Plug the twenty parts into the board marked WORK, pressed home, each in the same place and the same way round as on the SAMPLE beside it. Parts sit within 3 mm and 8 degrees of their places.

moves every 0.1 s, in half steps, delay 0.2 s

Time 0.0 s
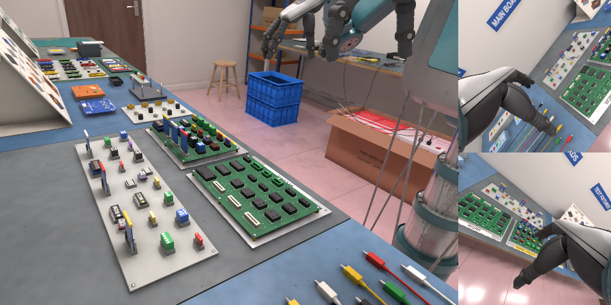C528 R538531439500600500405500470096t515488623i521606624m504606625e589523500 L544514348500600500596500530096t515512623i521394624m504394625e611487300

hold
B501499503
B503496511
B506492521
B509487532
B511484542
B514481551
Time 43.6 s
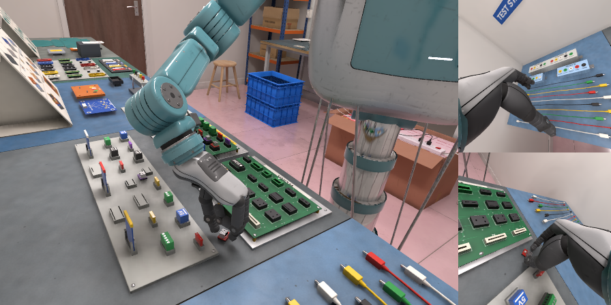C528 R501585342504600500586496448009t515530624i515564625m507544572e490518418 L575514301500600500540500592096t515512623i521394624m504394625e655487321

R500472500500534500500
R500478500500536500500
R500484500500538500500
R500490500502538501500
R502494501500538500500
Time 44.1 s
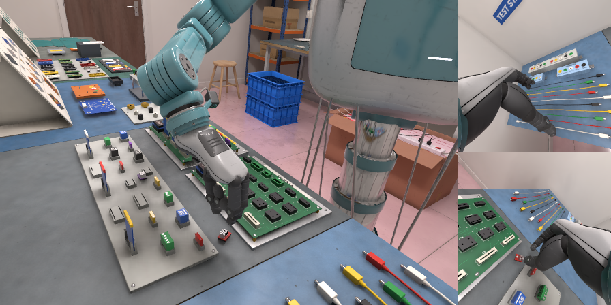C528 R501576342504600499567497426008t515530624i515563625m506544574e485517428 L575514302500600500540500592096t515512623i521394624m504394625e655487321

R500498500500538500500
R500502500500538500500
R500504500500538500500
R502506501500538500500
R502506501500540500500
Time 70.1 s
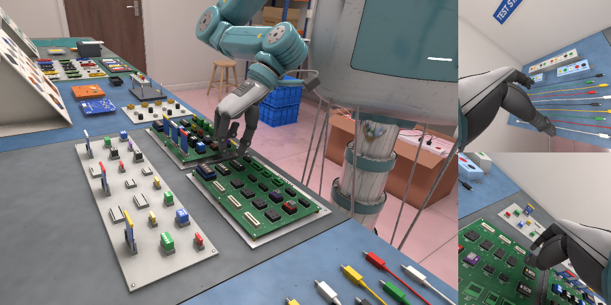C528 R502567380497600493414494450008t515530624i515564626m507544570e492522460 L575514302500600500540500592096t515512623i521394624m504394625e655487321

R409490551500502503500m499500502
R411496552499502504500m500500502
R411502552499504504500m500500502
R410508550
R410514550502502504500
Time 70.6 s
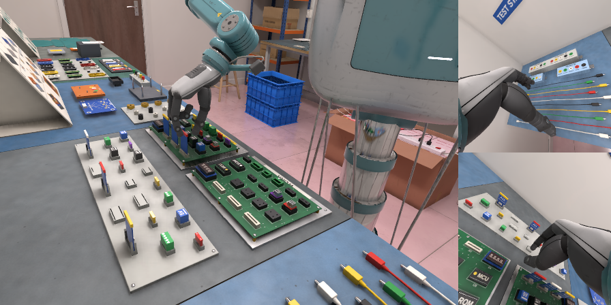C528 R478565394494600493413491452008t515530624i515563626m506544573e476494472 L575514302500600500540500592096t515512623i521394624m504394625e655487321

R409522551502502504500
R411528552500502503500
R413532549500502503500
R419536546500504503500
R435538539
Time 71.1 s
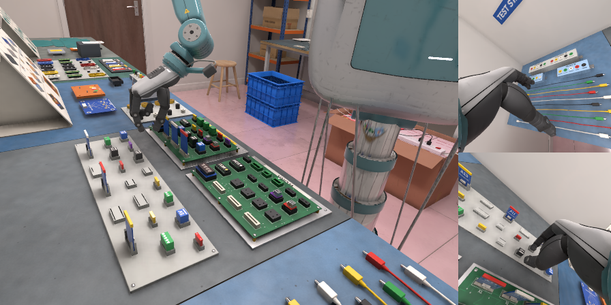C528 R454570408491599494412489453008t515530624i515563626m506544574e468468465 L575514301500600500540500592096t515512623i521394624m504394625e655487321

R454538529500502503500
R477534515
R493532505
R500528500
R500522500
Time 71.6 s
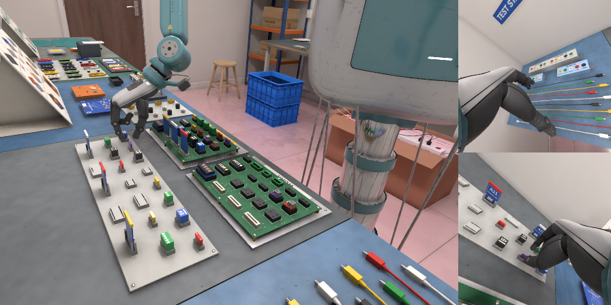C528 R441580415490599494412488455008t515530624i515563626m506544574e469474469 L575514302500600500540500592096t515512623i521394624m504394625e655487321

R500512500
R500504500
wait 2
Rt500505500i501495500
hold
Rt500505500i501494500
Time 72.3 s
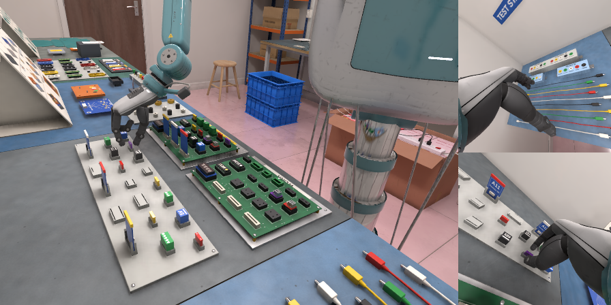C528 R441584415489599494412488455008t515530624i515563626m506544574e472481472 L575514302500600500540500592096t515512623i521394624m504394625e655487321

Rt500505500i501494500
Rt499505500i500495500
Rt499505500i500494500
Rt500501499
Rt501505498i501494498m500500499
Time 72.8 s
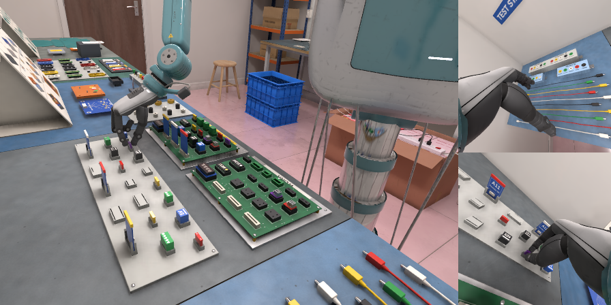C528 R441584415489599494412488455000t515537625i516556626m506544574e472481472 L575514302500600500540500592096t515512623i521394624m504394625e655487321

Rt502509496i502490495m500500497
Rt502513496i502489495
R500498500m500500497
R500492500m500500497
R500486500t501512496m500500497
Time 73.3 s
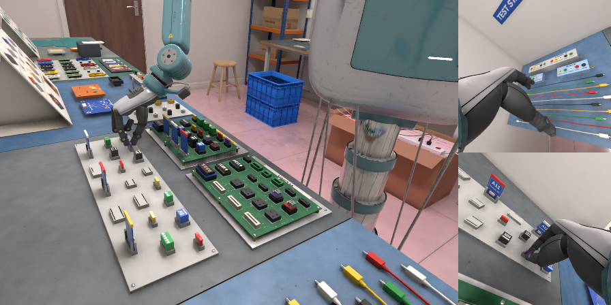C528 R441584415489599494412488455000t515538624i517553625m506544572e472481472 L575514302500600500540500592096t515512623i521394624m504394625e655487321

R498482499i502489496m500500497
R500486497
R500492500m500500497
hold
hold
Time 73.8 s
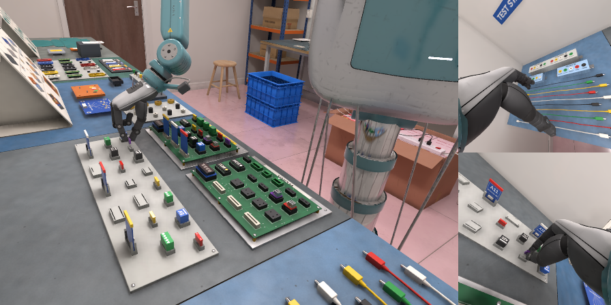C528 R441581415489599494412488455000t515539624i516554625m506544568e470476470 L575514302500600500540500592096t515512623i521394624m504394625e655487321

Rm500500497
R510494495
R527484486
R549474473
R569466462
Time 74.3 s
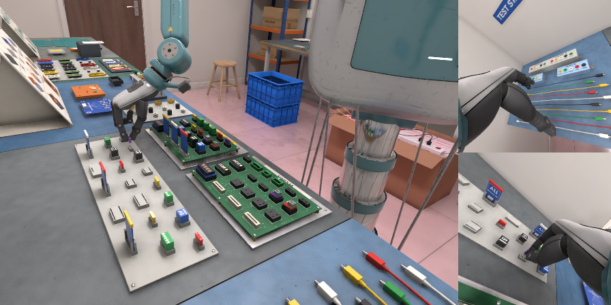C528 R442580415489599494412488455000t515539624i517554625m506544564e470475470 L575514302500600500540500592096t515512623i521394624m504394625e655487321

R583462455
R591460454500502500500
R594462451
R594466451e528580516
R593472450e536598507
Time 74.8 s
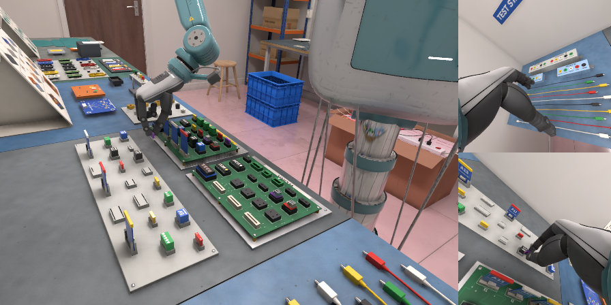C528 R461571405489599494411487456000t515539624i517554625m506544563e470477470 L575514302500600500540500592096t515512623i521394624m504394625e655487321

R593478450500502500500e545614494
R594488451
R594496451
R593504450
R594512449
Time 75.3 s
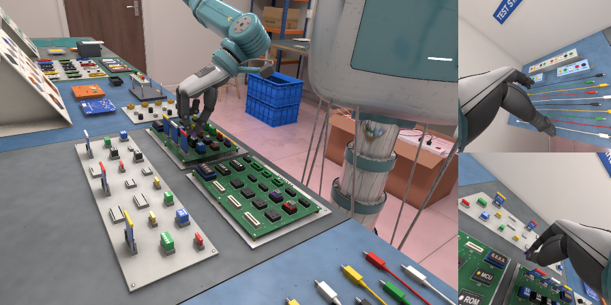C528 R486564392489599494411487457000t515539624i517554625m506544563e481504470 L575514302500600500540500592096t515512623i521394624m504394625e655487321

R595518450e570582436
R594522451498502499500e571568435
R594526451e575558437
R594532451e582550441
R591534452e599544455
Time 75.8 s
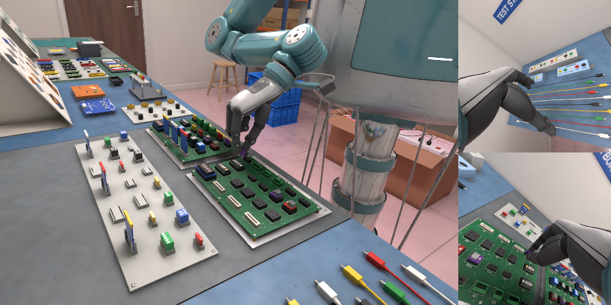C528 R511567379489599494410487458000t515539624i517554625m506544563e500529455 L575514302500600500540500592096t515512623i521394624m504394625e655487321

R587536453e617538471
R578536461t503511496m500501499e605526479
R560532473
R537522481498502499500
R515510492
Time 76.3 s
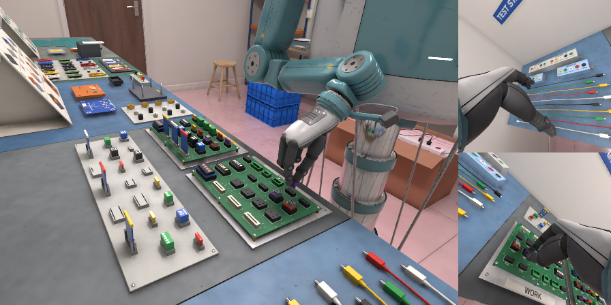C528 R534576367489599494410487458000t515539624i517554625m506544563e527540444 L575514302500600500540500592096t515512623i521394624m504394625e655487321

hold
hold
hold
hold
R498500499501494498500
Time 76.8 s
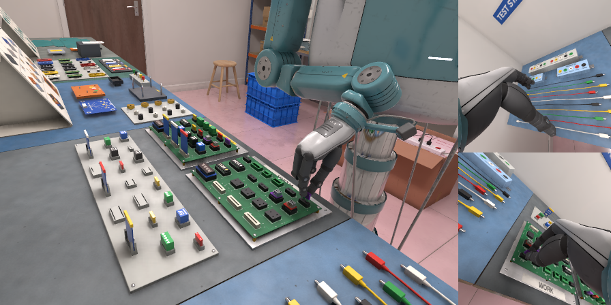C528 R539579364489599494410487459000t516539624i517554625m506545562e531541441 L575514302500600500540500592096t515512623i521394624m504394625e655487321

R498500499503488500500
R500500500503486500500
R500500500503488500500
R499500502501492498500
hold
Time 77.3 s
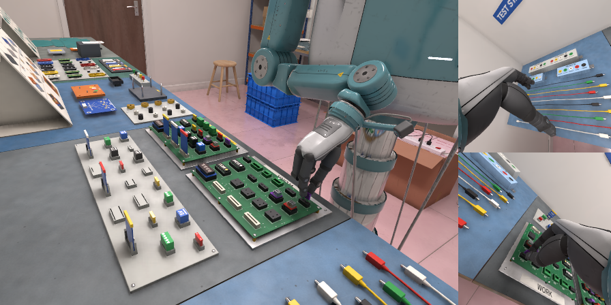C528 R539579364490599495413489452000t516539624i517554625m506545562e529540442 L575514302500600500540500592096t515512623i521394624m504394625e655487321

R500500500
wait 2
R500502500
R500506500501502498500
R500508500
R500510500
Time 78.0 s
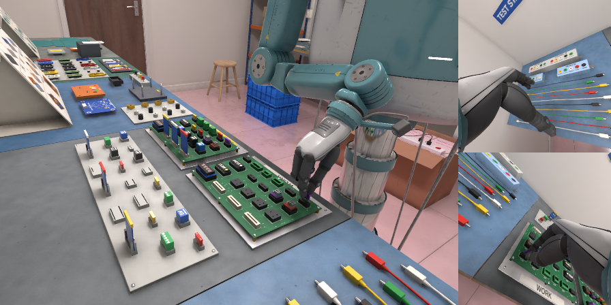C528 R539579364491599495414489450000t516539624i517554625m506545562e528540443 L575514302500600500540500592096t515512623i521394624m504394625e655487321

R500508500
Rt501510497
hold
hold
R500504500500500503500
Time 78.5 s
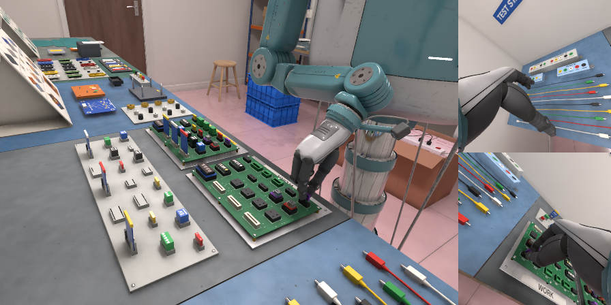C528 R539581364491600495414490450000t516540624i517553625m506545562e528540443 L575514302500600500540500592096t515512623i521394624m504394625e655487321

R500506500
R500506500
R499508502
R499508502
hold
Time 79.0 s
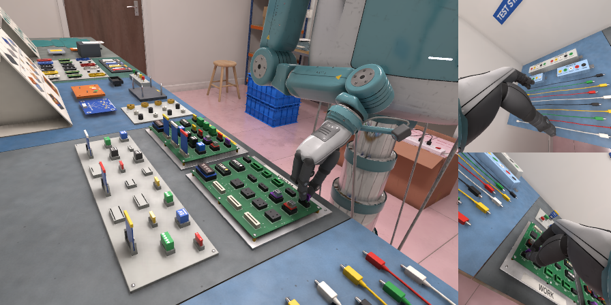C528 R539581364490599495414489450000t516540624i517553625m506545562e529540443 L575514302500600500540500592096t515512623i521394624m504394625e655487321

hold
R499502502
R499496502
R499494502
R500494500
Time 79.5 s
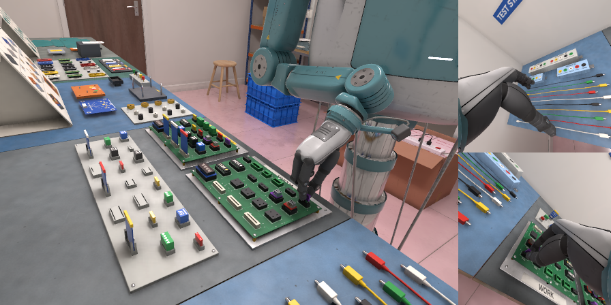C528 R539581364490599495414489450000t516540624i517553625m506545562e529540443 L575514302500600500540500592096t515512623i521394624m504394625e655487321

hold
hold
hold
R500502500501500498500t500510497i502488496
R500502500503502497500
R498502499
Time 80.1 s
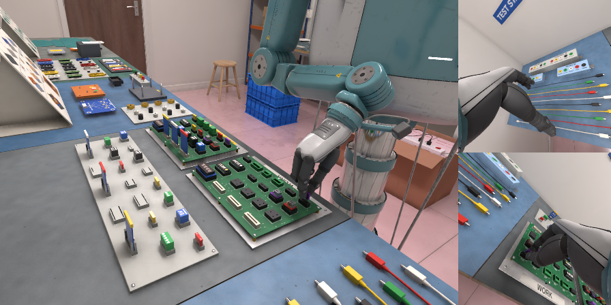C528 R539580364490599496414489450000t516540624i517553625m506545562e529540443 L575514302500600500540500592096t515512623i521394624m504394625e655487321

R500504500
R499508502
R499510502
R499510502
hold
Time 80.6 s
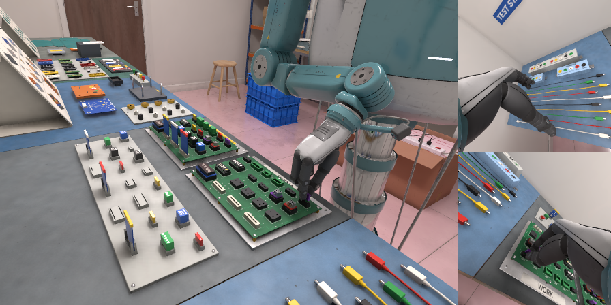C528 R539581364491600496413491451000t516539624i517553626m506545562e529540442 L575513302500600500540500592096t515512623i521394624m504394625e655487321

hold
R502508501499500504500t501514495i502486494m500500501
R502508501496500507500t502523490i504478489
R500510503498500506500t503528486i505473484
Rt504528486
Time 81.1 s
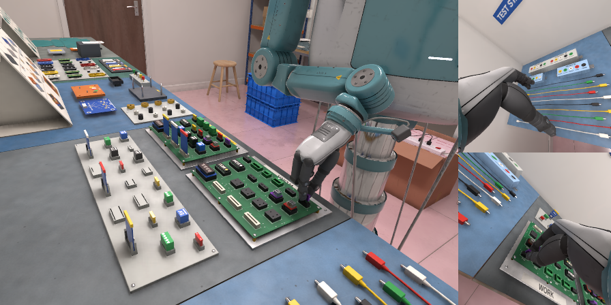C528 R539581364489599495414488451000t515539624i517552625m506545563e529540443 L575514302500600500540500592096t515512623i521394624m504394625e655487321

R499512502t504528486i506472484
R499516502500500500500t504527487
R500520503
R499524504
R500528506
